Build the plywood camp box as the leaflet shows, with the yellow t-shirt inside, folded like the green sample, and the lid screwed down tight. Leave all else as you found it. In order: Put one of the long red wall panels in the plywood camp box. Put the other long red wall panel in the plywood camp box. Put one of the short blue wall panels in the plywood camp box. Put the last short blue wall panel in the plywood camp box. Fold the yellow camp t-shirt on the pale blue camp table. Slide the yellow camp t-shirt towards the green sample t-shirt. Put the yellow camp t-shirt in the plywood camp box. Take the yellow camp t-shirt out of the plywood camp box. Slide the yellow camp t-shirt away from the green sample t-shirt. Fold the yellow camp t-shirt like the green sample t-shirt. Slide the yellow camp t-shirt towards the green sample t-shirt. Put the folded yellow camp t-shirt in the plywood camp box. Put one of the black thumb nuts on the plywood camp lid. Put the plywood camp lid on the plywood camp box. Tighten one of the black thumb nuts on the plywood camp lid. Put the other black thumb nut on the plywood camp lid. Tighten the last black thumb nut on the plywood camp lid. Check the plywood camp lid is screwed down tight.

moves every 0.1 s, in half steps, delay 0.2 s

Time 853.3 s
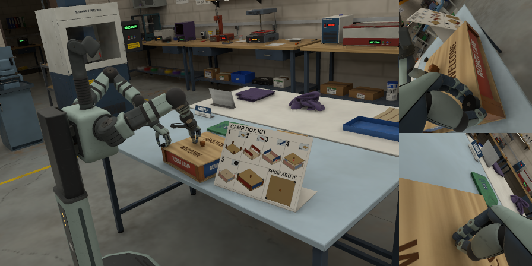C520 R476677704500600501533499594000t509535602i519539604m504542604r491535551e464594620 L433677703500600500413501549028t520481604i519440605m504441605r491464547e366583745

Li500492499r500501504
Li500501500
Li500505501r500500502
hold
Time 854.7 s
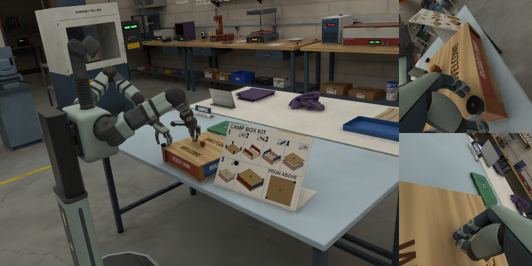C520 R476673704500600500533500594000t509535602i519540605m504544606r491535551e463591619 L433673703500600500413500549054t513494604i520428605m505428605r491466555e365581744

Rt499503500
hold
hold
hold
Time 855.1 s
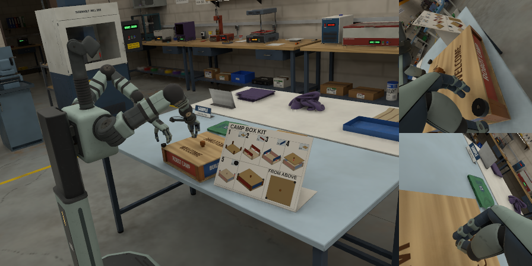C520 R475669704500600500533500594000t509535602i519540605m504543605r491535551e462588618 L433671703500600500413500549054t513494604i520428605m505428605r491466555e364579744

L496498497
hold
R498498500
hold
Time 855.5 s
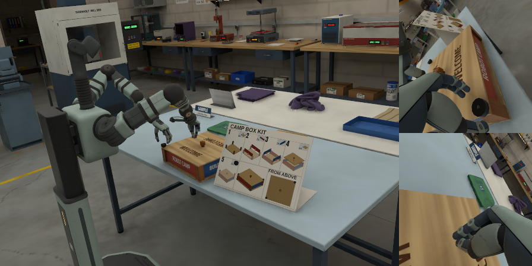C520 R475669703500600500533500594000t509536603i520540605m504544605r491535551e462588618 L433671703500600500413500549054t513494604i520428605m505428605r491466555e364579744

hold
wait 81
R498490498t499498500i501504501m500502500 L498488498t499503501i500497500m500497501
R498480498t499480503i504520504m501520503r500499502 L498474498t499506501i500494500m500493501
R496468497t497462501i503540502m501538501r500499504 L492460503500498500500t500509500i500491500m500490500
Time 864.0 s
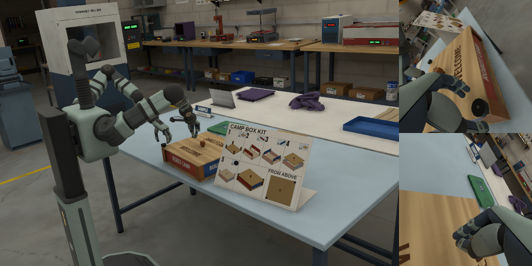C520 R475669704500600500533500594000t509536603i520540605m504544606r491535551e462588618 L433670703500600500413500549054t513494604i520428605m505428605r491466555e364579744

R495460495t501458499i501540500m501539499r500499504 L487454512500496500500t500510500i500489500m500489500
R492460485500504500500t502470497i500530496m500526497r500500503 L479462523500490500500t500511499m500489500
R491466475500508500500t503485497i497516496m500513497 L470476536500484500500i500493499m500492500
R490474469500510498500t502495499m500505499 L465484542500480500500e452498518
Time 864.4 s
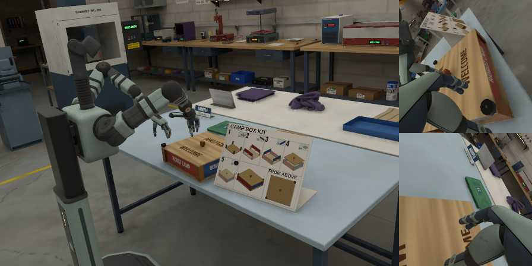C520 R475662703500600500533500594068t508498604i522578608m505581607r491534554e461585616 L432662704500600500412501547077t513505605i520415606m505416606r491466555e359575743

R488480463500510498500t502498500 L465486542500480500500e452500518
R487482461500510500500 L465488542500482502500e453498514
R489482461500512500500i500503499e498496466 L465488541502482502500e453500510
R489484461500512500500e498496466 L465486541502482500500e451502508
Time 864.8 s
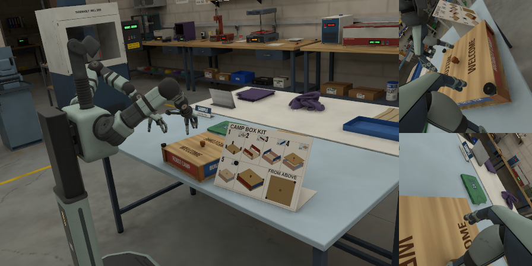C520 R473657696500600500540500592081t511489603i520586605m505589605r491534555e459581610 L425659714500600499406501534081t512510603i520412605m505410606r491466555e348573746

R489484459500510500500t501501500 L465486542500482500500
R487482461500510500500 L465486542500482500500
R487482461500512500500t501500500 L465488542500482500500
R487482461500512500500 L465486542500480502500
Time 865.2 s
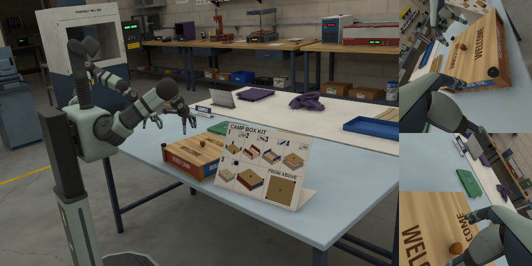C520 R471653687500600500548500588081t512490603i520588605m505589605r491534555e458579602 L417656723500600500402500521081t512510603i520412605m505410606r491466555e336573748

R489482461500510500500 L465486542500480502500
R489482459500510500500 L465486542502482500500
R487484459500512500500 L465488542502482500500
R487484461500512500500 L465488542500482500500
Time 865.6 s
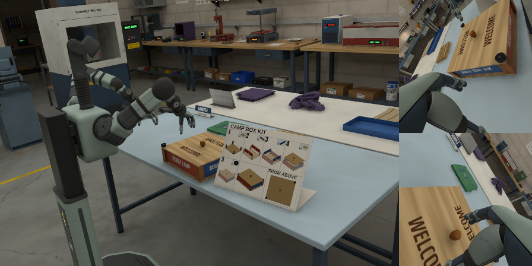C520 R468650679500600500555500584081t513489603i520588605m505589605r491534555e456577595 L410653732500600500400500507081t512510603i520412605m505410606r491466555e325574749

R488484463500510498500 L466488538500482500500e459524507
R490486469500508500500 L474490531500486502500e467528510
R493488477500506500500 L481492522500490502500e479520507
L489494511502494500500e490510503
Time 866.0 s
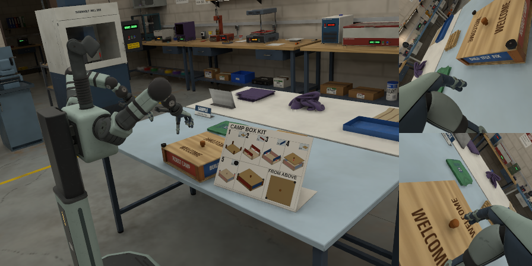C520 R466647671501600501561499579081t513489603i520588605m505589605r491534555e453575588 L403651741500600500400500493081t512510603i520412605m505410606r491466555e314578749

hold
R498500498
hold
hold
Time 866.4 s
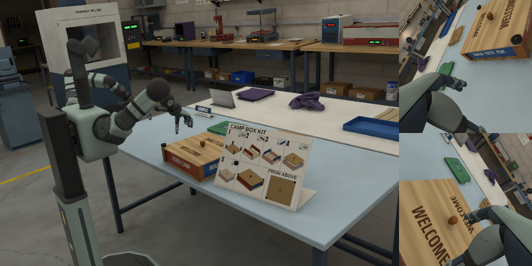C520 R465646669500600501563499578081t513489603i520588605m505589605r491534555e452575586 L401650744500600500401500490081t512510603i520412605m505410606r491466555e311581750

hold
hold
hold
R500500498
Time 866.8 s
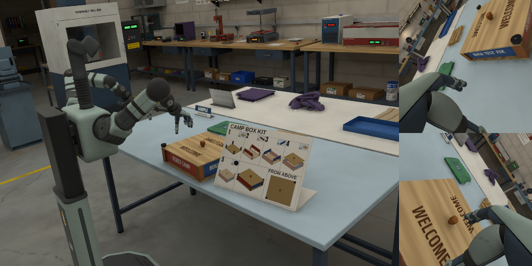C520 R465646669500600501563499578081t513489603i520588605m505589605r491534555e452575586 L401650744500600500401500490081t512510603i520412605m505410606r491466555e311581750

hold
hold
hold
hold
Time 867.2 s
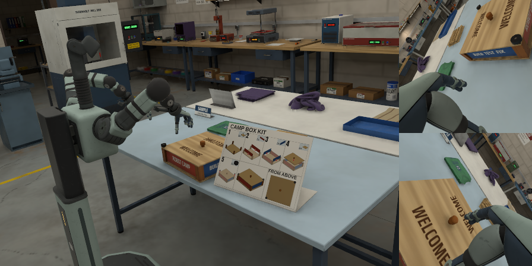C520 R465646669500600501563499578081t513489603i520588605m505589605r491534555e452575586 L401650744500600500401500490081t512510603i520412605m505410606r491466555e311581750

done
